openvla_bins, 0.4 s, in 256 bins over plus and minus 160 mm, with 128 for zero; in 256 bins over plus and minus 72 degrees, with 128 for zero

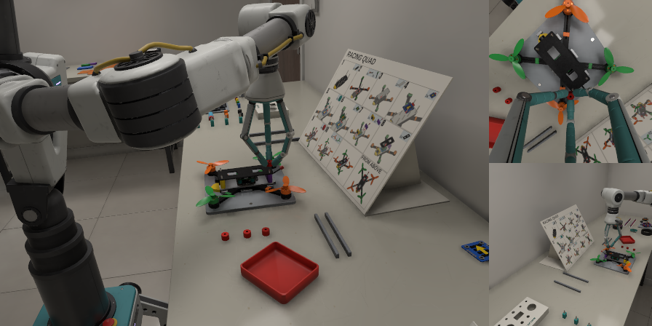R 57 -6 828, 8 90 43, 89 -26 38, 10, tips 0 -11 199, 10 5 200, -10 6 200. Base. Camera 428, -8 -90 -42

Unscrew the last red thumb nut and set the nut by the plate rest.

132 146 90 134 198 161 0 128 128 128 128 128 128 128 128 128 128 128 128
